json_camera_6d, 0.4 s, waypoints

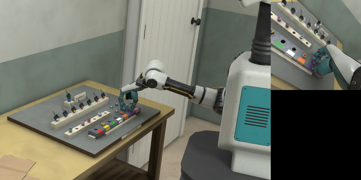R -32 78 1695, -8 92 38, -87 -25 42, 18, tips 15 30 124, 24 63 126, 7 63 125, -10 41 61, -22 40 55. Base. Camera 773, 9 -92 -38
{"arm": {"position": [-0.032, 0.078, 1.695], "rotation": [-0.480, 0.295, -0.826, -0.874, -0.248, 0.419], "gripper": 0.018, "thumb": [0.015, 0.030, 0.124], "index": [0.024, 0.063, 0.126], "middle": [0.007, 0.063, 0.125], "ring": [-0.010, 0.041, 0.061], "little": [-0.022, 0.040, 0.055]}, "base": [0.000, 0.000, 0.000]}

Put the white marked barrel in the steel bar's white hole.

{"arm": {"position": [-0.032, 0.073, 1.693], "rotation": [-0.481, 0.294, -0.826, -0.873, -0.248, 0.420], "gripper": 0.021, "thumb": [0.015, 0.029, 0.124], "index": [0.024, 0.066, 0.126], "middle": [0.007, 0.065, 0.125], "ring": [-0.010, 0.041, 0.065], "little": [-0.021, 0.039, 0.058]}, "base": [0.000, 0.000, 0.000]}
